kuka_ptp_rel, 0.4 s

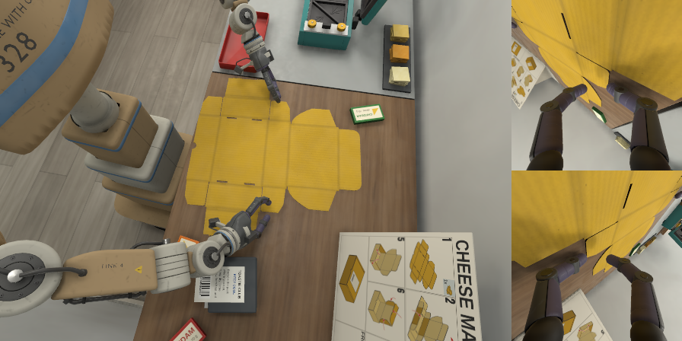R joints 64 27 -104 51 -10 21 36, 566 -158 34, 41 65 -64, -13 74 66, 29, tips 0 -23 146, 0 22 147. L joints 76 36 -137 81 16 -8 60, 514 205 31, 58 -51 -64, -9 74 -66, 29, tips 0 23 146, 0 -23 147. Torso joints 563. Base. Camera 584 -284 724, -10 32 -94, 97 25 -2

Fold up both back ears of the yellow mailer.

R: PTP_REL {A1 -0.16, A2 -0.30, A3 -0.01, A4 -0.61, A5 0.07, A6 0.28, A7 -0.05}
R: GRIP(29.6)
L: PTP_REL {A1 -0.63, A2 0.16, A3 1.10, A4 -0.33, A5 -0.58, A6 0.25, A7 -0.53}
L: GRIP(29.7)
